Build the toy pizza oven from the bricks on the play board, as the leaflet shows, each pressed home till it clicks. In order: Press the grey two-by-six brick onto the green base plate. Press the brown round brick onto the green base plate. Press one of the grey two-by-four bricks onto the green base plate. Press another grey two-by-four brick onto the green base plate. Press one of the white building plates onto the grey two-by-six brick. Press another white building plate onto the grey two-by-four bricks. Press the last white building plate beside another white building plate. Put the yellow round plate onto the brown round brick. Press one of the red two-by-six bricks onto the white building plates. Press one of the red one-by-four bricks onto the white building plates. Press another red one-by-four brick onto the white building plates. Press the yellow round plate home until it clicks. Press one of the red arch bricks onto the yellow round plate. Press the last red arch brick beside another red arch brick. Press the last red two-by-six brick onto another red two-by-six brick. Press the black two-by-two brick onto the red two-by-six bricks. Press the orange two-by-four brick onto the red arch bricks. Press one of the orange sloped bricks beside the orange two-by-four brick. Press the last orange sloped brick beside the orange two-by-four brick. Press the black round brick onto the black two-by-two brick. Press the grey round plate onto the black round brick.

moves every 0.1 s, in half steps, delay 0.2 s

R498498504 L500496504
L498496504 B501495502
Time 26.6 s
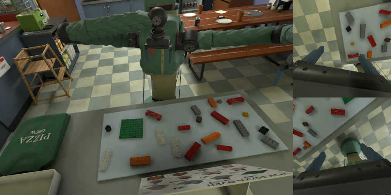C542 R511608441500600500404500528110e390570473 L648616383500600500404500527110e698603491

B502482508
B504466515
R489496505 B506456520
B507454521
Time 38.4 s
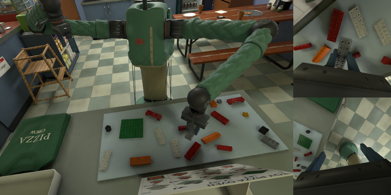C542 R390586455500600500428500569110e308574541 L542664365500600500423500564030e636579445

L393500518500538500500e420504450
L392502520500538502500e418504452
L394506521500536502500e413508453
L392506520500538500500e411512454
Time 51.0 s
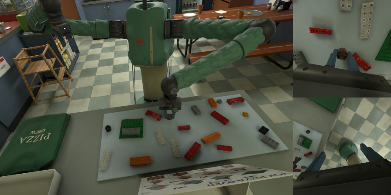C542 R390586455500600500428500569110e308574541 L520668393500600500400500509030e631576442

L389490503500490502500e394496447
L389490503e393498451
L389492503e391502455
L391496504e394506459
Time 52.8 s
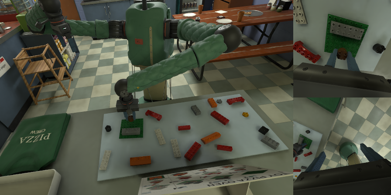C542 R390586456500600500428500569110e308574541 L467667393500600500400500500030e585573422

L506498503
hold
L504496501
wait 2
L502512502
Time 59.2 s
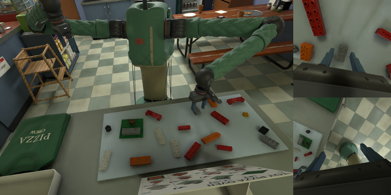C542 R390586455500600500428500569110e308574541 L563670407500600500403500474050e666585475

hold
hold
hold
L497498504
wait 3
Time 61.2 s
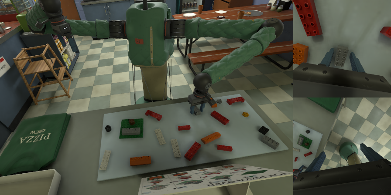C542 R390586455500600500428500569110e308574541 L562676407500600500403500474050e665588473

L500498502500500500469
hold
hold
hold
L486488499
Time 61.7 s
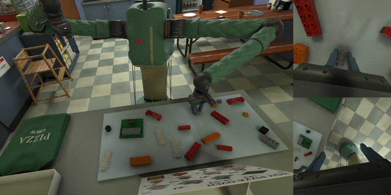C542 R390586455500600500428500569110e308574541 L562676407500600500403500474030e665588473

L467478494500502500500
L441474487500506500500
L422474483500510500500
L408476480500510500500e426468421
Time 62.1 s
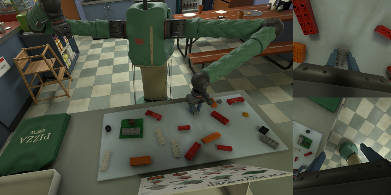C542 R391586455500600500428500569110e308574541 L557673406500600500403500475030e663587471

L400478479500512500500e416468417
L398478479498512500500e413470420
L398480479498514502500e409480424
L398482479500514502500e408486427
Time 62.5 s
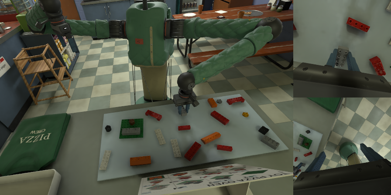C542 R390586455500600500428500569110e308574541 L538669401500600500401500483030e650581456

L398486479500512500500e407486431
L400486479500512500500e403492435
L398486479500512502500e400494438
L401488477500510502500e403494445
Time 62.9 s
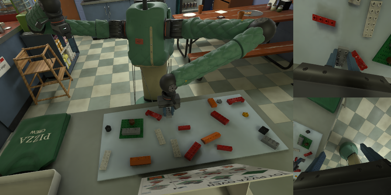C542 R390587455500600500428500569110e308574541 L517666397500600500400501492030e632576442

L399490477498508502500
L401494477
L403496477e395508453
L416498482e407504464
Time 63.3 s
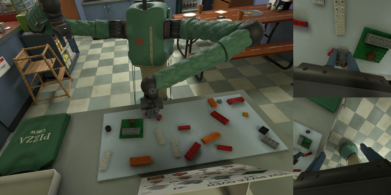C542 R390587455500600500428500569110e308574541 L495665391500600500400500499030e613574431

L438502486
L459506492
L476506495
L490506498
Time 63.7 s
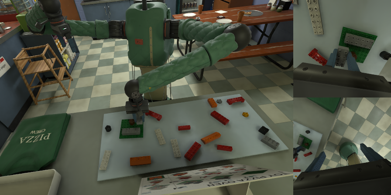C542 R390587455500600500428500569110e308574541 L480665388500600500400500499030e596574425

hold
hold
hold
hold
hold
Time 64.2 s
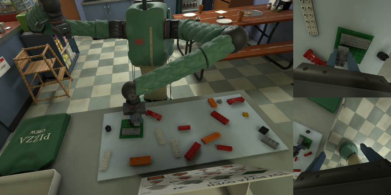C542 R390586455500600500428500569110e308574541 L476667387500600500400500499030e592575423

hold
hold
hold
L504498501
L506498501
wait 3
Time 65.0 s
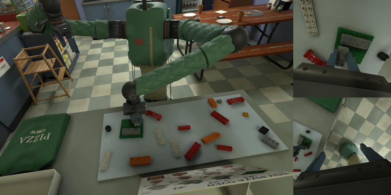C542 R390587455500600500428500569110e308574541 L476667387500600500400500499030e593575423

L502512500502500500500
L500526500
L500530500
L500522500
L500514500500500500500
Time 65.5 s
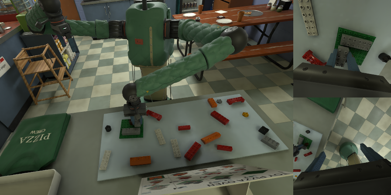C542 R390586456500600500428500569110e308574541 L476670387500600501400500499030e592577423

L500506500
L500502502
L502504502
hold
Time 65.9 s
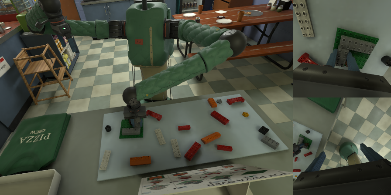C542 R390586455500600500428500569110e308574541 L476673386500600501400500499030e591579422

hold
L500502502
hold
L498502502
L500500502e485502495
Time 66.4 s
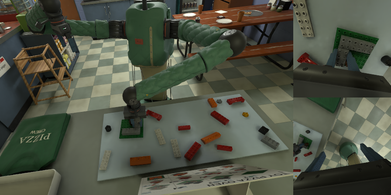C542 R390587456500600500428500569110e308574541 L476673386500600500400500499030e591579422

hold
L502502502
hold
hold
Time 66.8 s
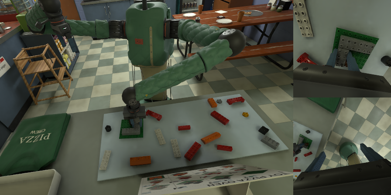C542 R390586455500600500428500569110e308574541 L475674386500600501400500499030e590578422

L502510502
L502520502
L502526502
L504530503
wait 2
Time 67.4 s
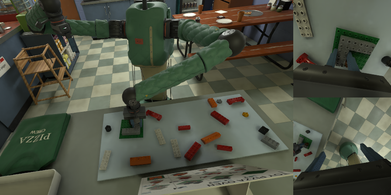C542 R390586456500600500428500569110e308574541 L475674386500600501400500499031e590579422

L502512502
L502502502
L502498502
hold
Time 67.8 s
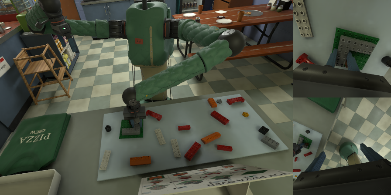C542 R390587456500600500428500569110e308574541 L475674386500600500400500499030e590579422

hold
L504498503502502500500
hold
hold
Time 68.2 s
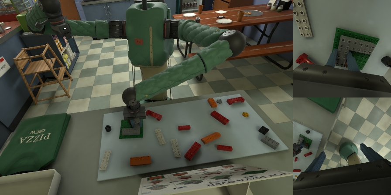C542 R390587455500600500428500569110e308574541 L475674386500600500400500499030e591579422

L502498502500500500511
hold
hold
hold
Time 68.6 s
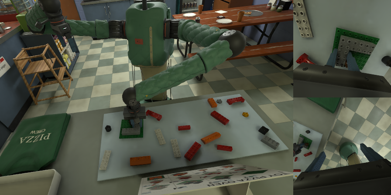C542 R390586455500600500428500569110e308574541 L475674386500600501400500500032e591579422

hold
hold
L504476501500498500500
L510456500500496500500e498486502
L536446495500492500500e520480510
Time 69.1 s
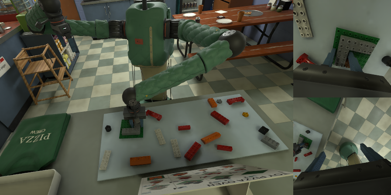C542 R390586455500600500428500569110e308574541 L475674386500600501400500500041e591579422

L565450488500486500500e547482519
L596464480500482500500e570494526
L608478476500482500509e576502529
L617488473500482500500e580508531
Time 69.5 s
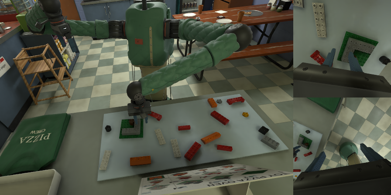C542 R390587456500600500428500569110e308574541 L482665385500600501400500494041e598574425

L614492477500482500500e573510532
L612494477500482500500e571510534
L612498477500482500500e569514535
L617500473500482500500e563516534
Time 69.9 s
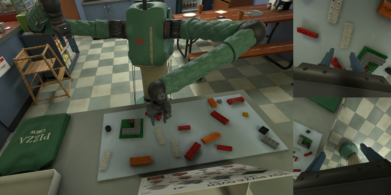C542 R390586455500600500428500569110e308574541 L508662379500600501402500479050e616574433

L617500473500482500500e560516536
L617500473500480500500e560518538
L615500475500482500500e554518537
L612500477500482498500e547518533
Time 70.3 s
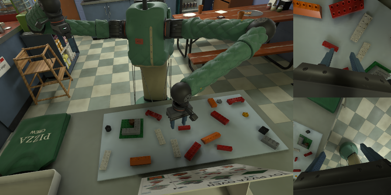C542 R390586455500600500428500569110e308574542 L532662373499600501406499466050e632576442

L615502475498482498500e546518535
L615502475498482500500e542516535
L612502477500482500500e537516531
L615502475500480498500e533518529
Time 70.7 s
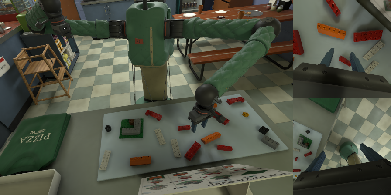C542 R390586455500600500428500569110e308574541 L556663368499600500411500454050e645579452

L617504475500482498500e530520526
L612504477500484500500e524514523
L612504477498486500500
L613502475
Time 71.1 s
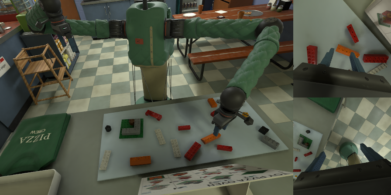C542 R390586455500600500428500569110e308574541 L576664363500600501417500444050e654583460

L613504475
L613504475e509512508
L612506477e505506505
L608504476e502508500
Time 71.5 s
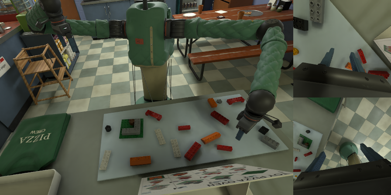C542 R391586455500600500428500569110e308574541 L603666357499600500421499439050e661586467

L608506478e500512498
L593506481
L572506485
L549502491
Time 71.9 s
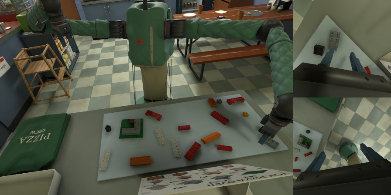C542 R391586455500600500428500569110e308574541 L626668351499600500421499439050e663588471

L529502495
L515500499
L504500501
L500498502
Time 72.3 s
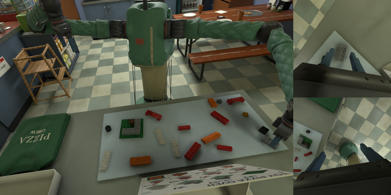C542 R391586455500600500428500569110e308574542 L636670349499600500421500439050e664590471

hold
hold
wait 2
L495494503
hold
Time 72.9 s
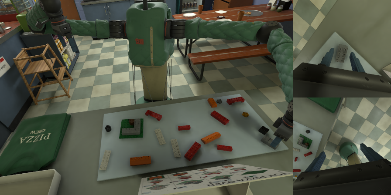C542 R391586455500600500428500569110e308574541 L636670349500600500421500439050e664590471

L495494503
hold
hold
L499506504
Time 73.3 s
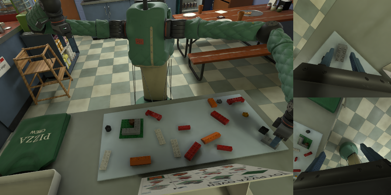C542 R391586455500600500428500569110e308574541 L636670349500600500421500439050e664590471

L499516504
L499522504
L499518504500498500500e487502481
L499514504
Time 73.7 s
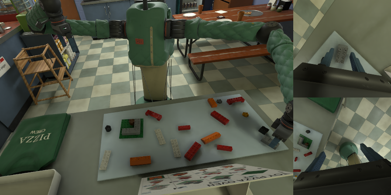C542 R391586455500600500428500569110e308574541 L636673349500600500421500439050e664591471

L497506504
L497502504
hold
L500496502500500500460
